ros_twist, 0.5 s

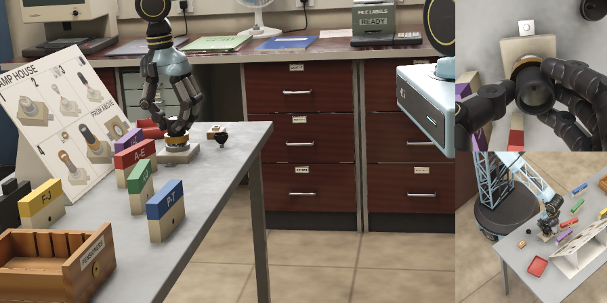R 640 -385 891, -6 1 -100, -93 37 6, 37, tips 0 -27 176, 30 18 176, 0 33 179, -30 18 176. Camera 493 1342 1337, 1 -96 -29, -100 1 -8

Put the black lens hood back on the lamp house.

twist: {linear: {x: 0.000, y: -0.001, z: 0.005}, angular: {x: 0.00, y: 0.00, z: 0.00}}
gripper: {position: 0.048}
thumb: {thumb_x: 0.000, thumb_y: -0.036, thumb_z: 0.006}
index: {index_x: 0.000, index_y: 0.016, index_z: 0.001}
middle: {middle_x: 0.000, middle_y: 0.047, middle_z: 0.007}
ring: {ring_x: 0.000, ring_y: 0.016, ring_z: 0.001}
